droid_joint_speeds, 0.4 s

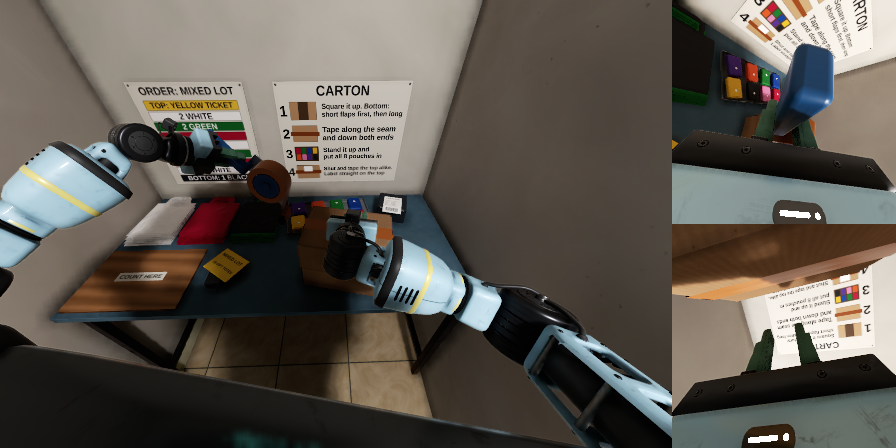R joints 67 6 -78 93 -11 -88 79, 567 27 267, 95 -5 -31, 5 100 -1, 30. L joints 73 63 -52 90 90 -46 -143, 612 356 383, 75 -46 -48, -3 -75 66, 22. Torso joints 518. Base. Head 9 41. Camera 95 13 650, 74 11 -66, 15 -99 0

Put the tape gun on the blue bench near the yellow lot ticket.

[0.00, 0.00, 0.00, 0.01, 0.00, -0.01, 0.00, 0.73, -0.01, 0.13, 0.03, 0.14, 0.11, -0.13, 0.40, 1.00, 0.000, 0.000, 0.000, 0.000, 0.00, 0.00]
